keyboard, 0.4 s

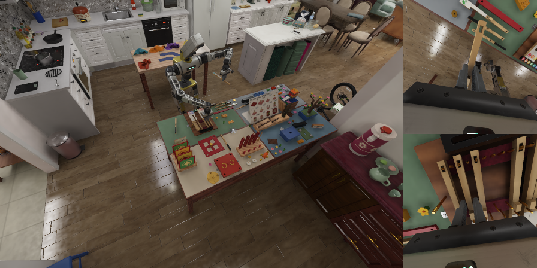R 95 1364 1211, 0 100 0, -91 0 -42, 17. L 281 1124 1606, 0 100 0, -77 0 -63, 11. Base. Camera 1407, 2 80 60, 100 -3 0

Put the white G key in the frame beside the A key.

R> a1 r33 w1 L> x11
